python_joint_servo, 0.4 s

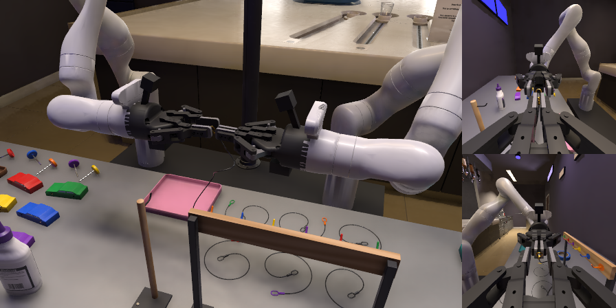R joints 13 34 -2 112 -104 85 147, 456 78 292, 0 100 8, 100 0 0, 28. L joints -46 41 -47 110 -65 74 135, 456 131 287, 0 -100 0, -100 0 0, 3. Camera 1007 348 603, -80 -31 -52, -36 93 0
right.servo_j([0.219, 0.586, -0.036, 1.960, -1.812, 1.488, 2.567])
right.gripper.move(0.028)
left.servo_j([-0.811, 0.710, -0.814, 1.917, -1.136, 1.293, 2.354])
left.gripper.move(0.003)

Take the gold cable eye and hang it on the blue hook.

right.gripper.move(0.008)
left.gripper.move(0.000)
